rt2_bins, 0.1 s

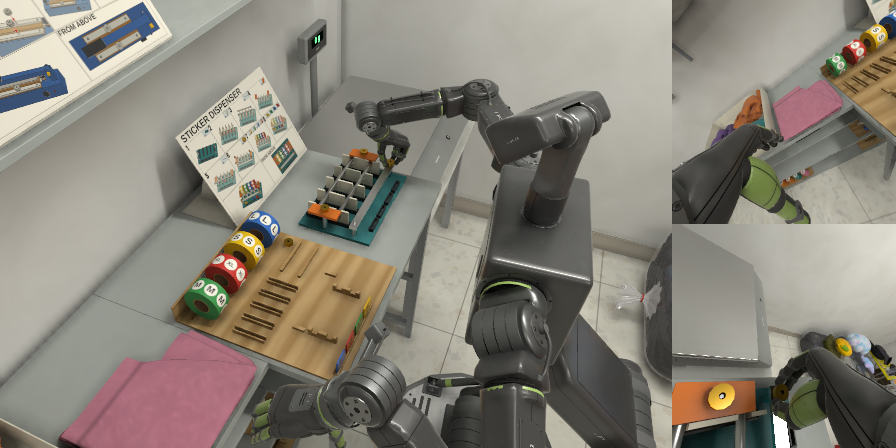R 395 -499 846, 0 0 -100, -62 -79 0, 17, tips 16 31 124, 24 63 125, 6 64 124, -10 42 56, -22 42 51. L 311 439 1020, -1 0 -100, -100 0 1, 96, tips 15 12 123, 21 -106 124, 4 -106 125, -13 -107 122, -28 -104 102. Base. Camera 147 783 1792, 23 -70 -68, -95 -31 0

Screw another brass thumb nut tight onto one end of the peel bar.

0 128 128 128 128 128 120 248 128 125 129 129 130 128 128 130 129 128 128 128 128 128 128 128 128 128 128 128 128 0 128 128 128 128 128 128 128 128 128 128 128 128 128 128 128 128 128 128
